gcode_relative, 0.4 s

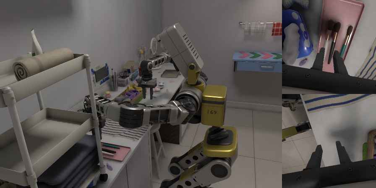R 354 -143 883, 0 0 -100, 100 -1 0, 36. L 452 333 842, 1 -1 -100, -4 -100 1, 23. Base. Camera -159 1219 1492, 35 -86 -37, -93 -36 -6

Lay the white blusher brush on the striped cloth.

T2 G91 G1 X-0.5 Y5.8 Z-20.8 A0.2 B0.4 C0.0 S22.8
